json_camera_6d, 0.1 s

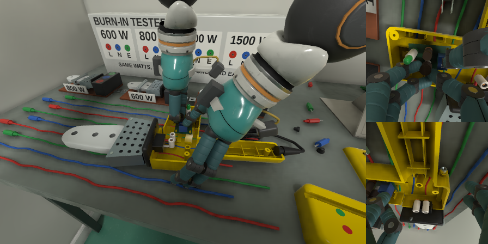R 6 45 266, -51 56 65, -7 73 -68, 110, tips 0 -64 145, 12 63 147, -12 63 147. L -14 -16 337, -3 71 71, -8 70 -71, 0, tips 0 9 144, 12 -15 147, -12 1 142. Base. Head 14 40. Camera 246, 0 -77 -64
{"right": {"position": [0.006, 0.045, 0.266], "rotation": [0.857, 0.397, 0.329, -0.075, 0.726, -0.684], "gripper": 0.110, "thumb": [0.000, -0.064, 0.145], "index": [0.012, 0.063, 0.147], "middle": [-0.012, 0.063, 0.147]}, "left": {"position": [-0.014, -0.016, 0.337], "rotation": [0.996, 0.080, -0.036, -0.082, 0.704, -0.706], "gripper": 0.000, "thumb": [0.000, 0.009, 0.144], "index": [0.012, -0.015, 0.147], "middle": [-0.012, 0.001, 0.142]}, "base": [0.000, 0.000, 0.000], "head": [0.237, 0.697]}

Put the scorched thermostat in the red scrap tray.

{"right": {"position": [0.010, 0.058, 0.272], "rotation": [0.864, 0.415, 0.286, -0.084, 0.679, -0.730], "gripper": 0.095, "thumb": [0.000, -0.055, 0.147], "index": [0.012, 0.063, 0.147], "middle": [-0.012, 0.063, 0.147]}, "left": {"position": [-0.011, -0.021, 0.336], "rotation": [0.996, 0.076, -0.037, -0.080, 0.705, -0.704], "gripper": 0.000, "thumb": [0.000, -0.003, 0.138], "index": [0.012, 0.000, 0.141], "middle": [-0.012, 0.003, 0.141]}, "base": [0.000, 0.000, 0.000], "head": [0.237, 0.697]}
